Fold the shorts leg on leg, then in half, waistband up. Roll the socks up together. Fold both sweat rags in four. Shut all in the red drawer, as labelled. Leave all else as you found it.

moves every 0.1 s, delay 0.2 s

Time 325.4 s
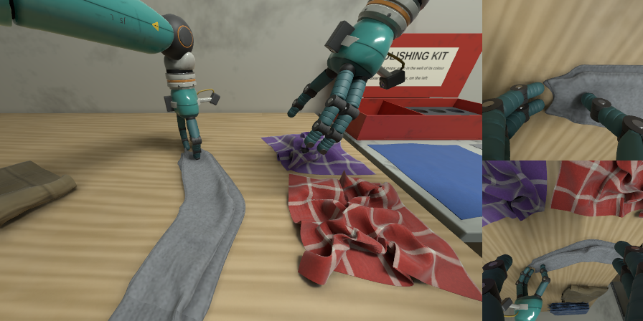C533 R527526325453588500499499400125t500428646i512571646m488571647e604493273 L469555351503600494545494411045t500532645i512470646m488470646e431480291 E500533

Li500504500
Lt500496500i500504500m500505500
Lt500496500i500504500m500505500
Lt500496500i500504500m500505500
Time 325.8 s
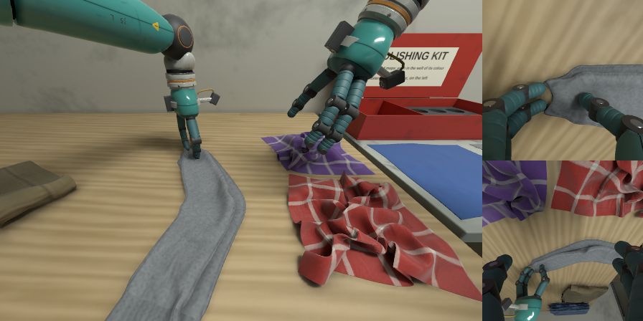C533 R527526325453588500499499400125t500428646i512571646m488571647e604493273 L469555351503600495545494411039t500529645i512472646m488473646e431480291 E500533

Lt500496500i500504500m500505500
Lt500496500i500504500m500505500
Lt500496500i500504500m500505500
Lt500496500i500504500m500505500
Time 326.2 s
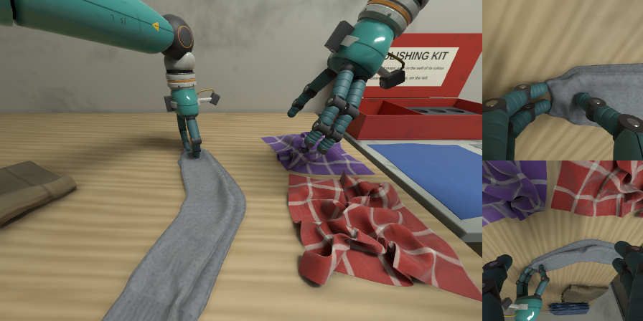C533 R527526325453588500499499400125t500428646i512571646m488571647e604493273 L469555351503600494545494411032t500525645i512474646m488478646e431480291 E500533

Lt500496500i500504500m500505500
Lt500496500i500504500m500505500
Lt500496500i500504500m500505500
L500503500t500496500i500504500m500505500
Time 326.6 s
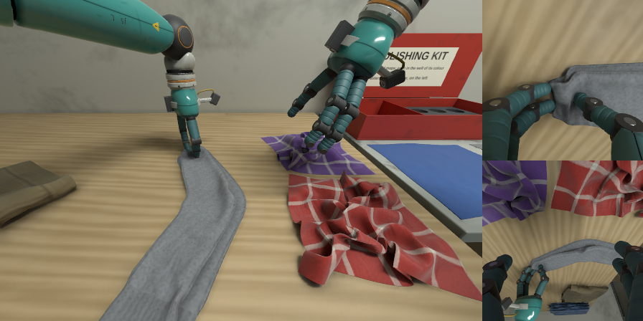C533 R527526325453588500499499400125t500428646i512571646m488571647e604493273 L469555351503600494545493411023t500522645i512479646m488484646e431480291 E500533

Lt500495500i500504500m500505500
Li500504500m500505500
Lt500495500i500504500m500505500
Lt500501500i500504501m500505500
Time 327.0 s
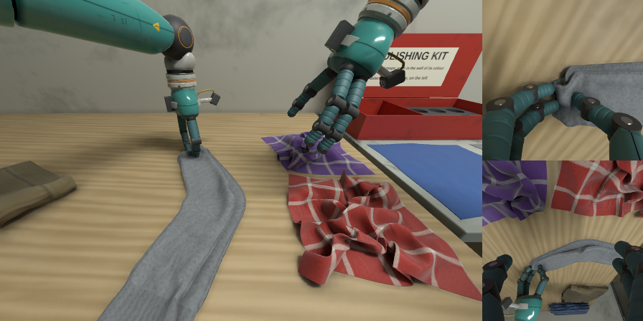C533 R527526325453588500499499400125t500428646i512571646m488571647e604493273 L469555351503600494545493411014t500518645i512483646m488490647e431480291 E500533

Lt500501500i500504501m500506500
Li500505500m500506499
Li500506499m500506499
Li500506499
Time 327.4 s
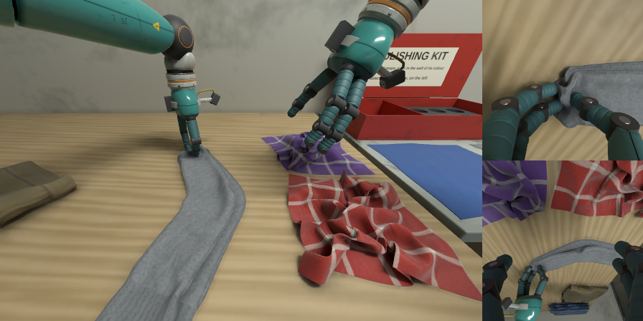C533 R528527322453588499500499400125t500428646i512571646m488571647e605494270 L469556348503600494546493411010t500518645i512487647m488494647e432482287 E500533

Li500505500
Li500504500
Li500504500
Li500505500
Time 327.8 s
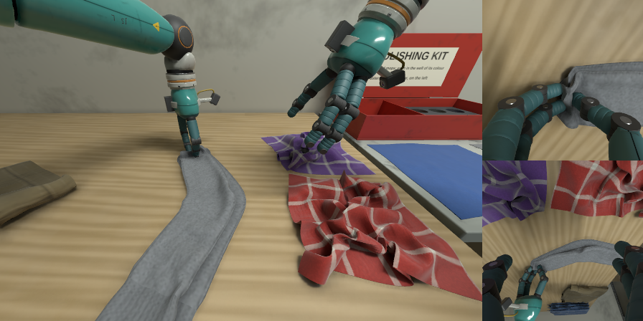C533 R527526325453588500499499400125t500428646i512571646m488571647e604493273 L469555351503600494545493411006t500518645i512493646m488498647e431480291 E500533

Li500505500
Lt500494498i500504498m500506497
Lt500482493i500513493m500515493
Lt500471485i500520487m500523486
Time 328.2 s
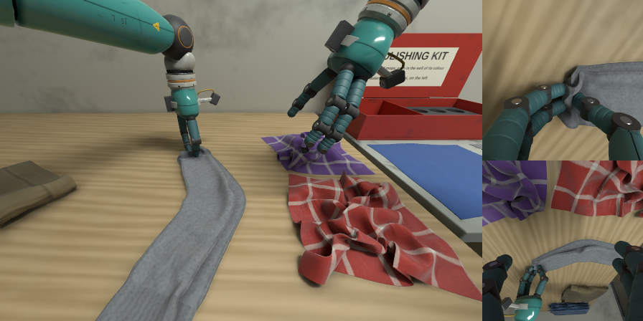C533 R527526325453588500499499400125t500428646i512571646m488571647e604493273 L469555351503600494545493411004t500518645i512497647m488498647e431480291 E500533

Lt500469483i500522486m500524485
hold
Li500521487
hold
hold
L499503500
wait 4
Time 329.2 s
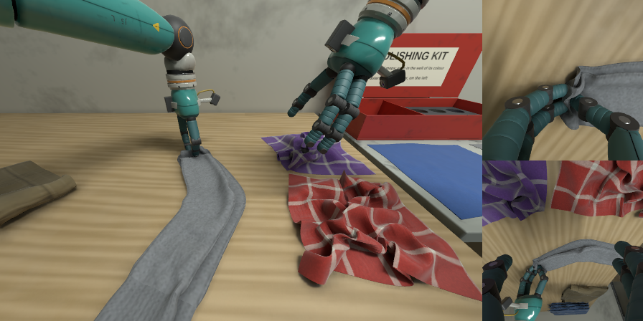C533 R528527322453588499500499400125t500428646i512571646m488571647e605494270 L469556347503600494546493411000t500516644i512499645m488501646e432482287 E500533

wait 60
L500498500502500501500
L500496499505500503500
L500492498508500504500
L501489497510500505500
L502488497511500505500
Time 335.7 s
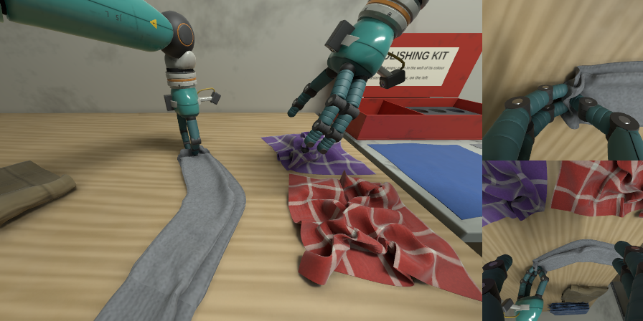C534 R529528319453588500499499400125t500428646i512571646m488571647e606495266 L471556344500600499545499411000t500515644i512499645m488501646e430482285 E500533

L503490496511500505500
L503492496511500506500
L503493495512500506500
L503493493512500506500
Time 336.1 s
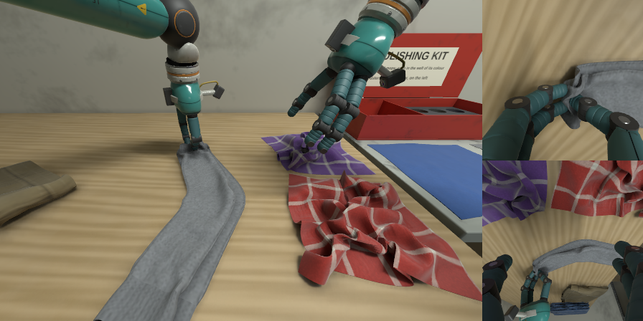C533 R527526325453588500499499400125t500428646i512571646m488571647e604493273 L470549349493599515544517412000t500515644i512499646m488501646e422475290 E500533

L504494492511499506500
L504495492511499506500t500472484
L505497492512500506500
L505499492512500506500
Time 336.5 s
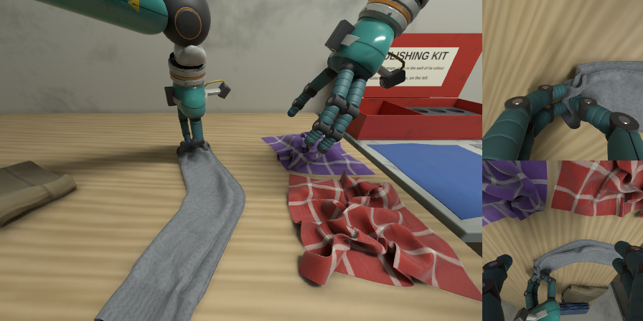C533 R527526325453588500499499400125t500428646i512571646m488571647e604493273 L471546347484593532543536417000t500515644i512499646m488501646e419471290 E500533

L505500491511500506500
L504501492511500506500
L504502492511500507500
L505503491512500507500
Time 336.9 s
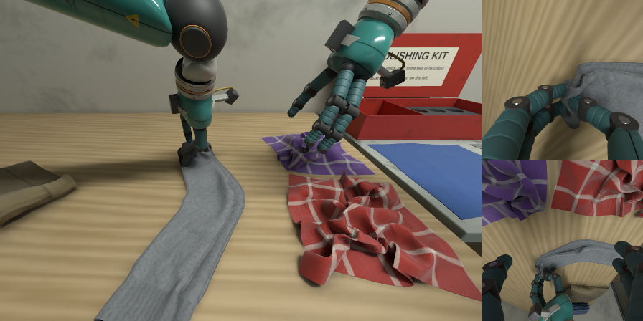C533 R527526325453588500499499400125t500428646i512571646m488571647e604493273 L473545343476584548539554425000t500515644i512499646m488500646e421470290 E500533

L505503491512500506500
L504504491511500506500
L504505491511500506500
L504506493509500505500
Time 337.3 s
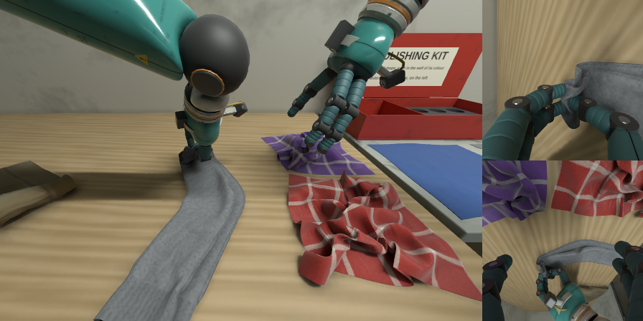C533 R527526325453588500499499400125t500428646i512571646m488571647e604493273 L475546340468572562533569436000t500514644i512499646m488500646e426472291 E500533

L503504495507500503500
L501502497504500502500
hold
L500501500
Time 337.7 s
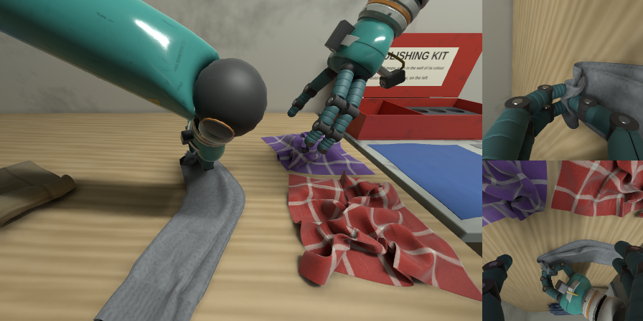C533 R528527322453588499500499400125t500428646i512571646m488571647e605494270 L476548334464562570528579445000t500514644i512498646m488500646e431476288 E500533

hold
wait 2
L501501498495500497500
L502501497490500495500
L502501496488500494500
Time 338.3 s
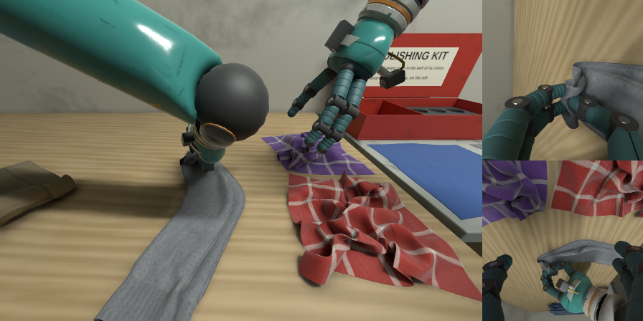C533 R527526325453588500499499400125t500428646i512571646m488571647e604493273 L476547337464561570528579445000t500514644i512498646m488500646e431475292 E500533

L502502496488500494500
L502502496488501493500
L502502497489500494500
L501501498493500496500
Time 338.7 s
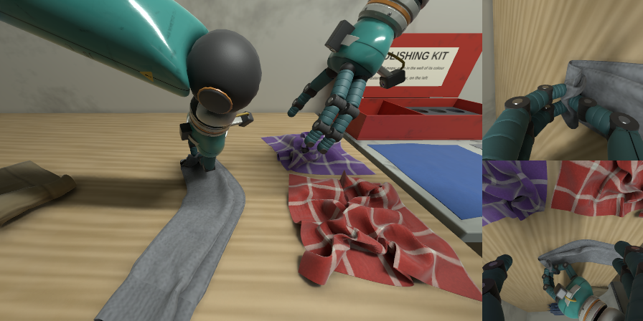C533 R527526325453588500499499400125t500428646i512571646m488571647e604493273 L477548335470574559534567434000t500514644i512498646m488500646e427474291 E500533

hold
L500500500
hold
hold
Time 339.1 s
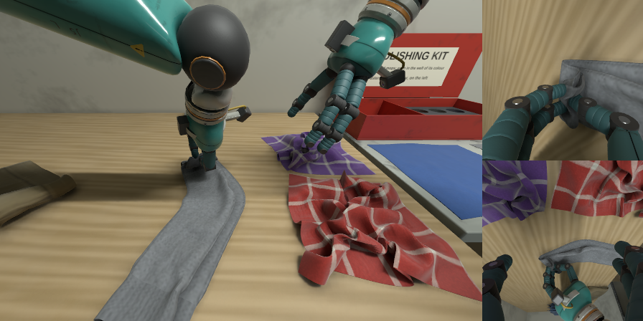C533 R527526325453588500499499400125t500428646i512571646m488571647e604493273 L478549334475582551537557427000t500514644i512499646m488500646e424473291 E500533

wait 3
L500500500498500500500t500473485i500520487m500522486
L500500500496500499500t500482492i500509493m500510493
L500500500494500498500t500500499i500490499m500489499
L500501500493500497500t500511502i500478501m500478501
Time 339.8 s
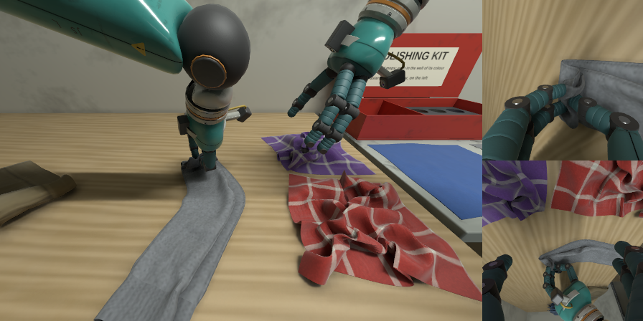C533 R527526325453588500499499400125t500428646i512571646m488571647e604493273 L478549334475583550538556426000t500514644i512498646m488500646e424473291 E500533

L500501500493500497500t500514502i500477501m500475501
L500500500493500496500t500513502m500480501
L500500499493500496500t500505501i500493501m500491500
L500500499492500496500m500498500
